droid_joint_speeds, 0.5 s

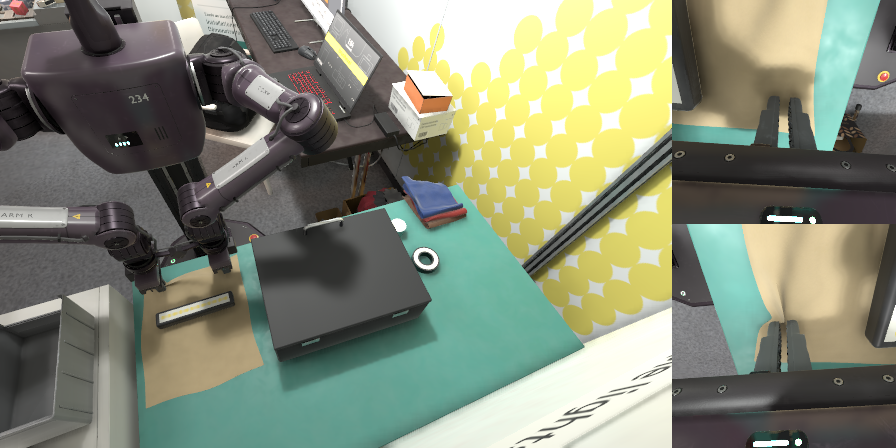R joints 98 23 -120 118 -66 -6 93, 347 -86 14, 0 -5 -100, 100 0 0, 6. L joints 101 24 -123 119 -60 -5 91, 350 85 15, 0 -1 -100, -100 0 0, 9. Torso joints 679. Base. Camera 846 170 848, -52 25 -82, 37 93 6

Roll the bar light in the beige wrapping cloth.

[0.00, 0.01, 0.00, -0.03, 0.01, 0.02, -0.04, 1.00, -0.01, -0.01, 0.00, -0.05, 0.00, 0.02, -0.03, 1.00, 0.000, 0.000, 0.000, 0.000]
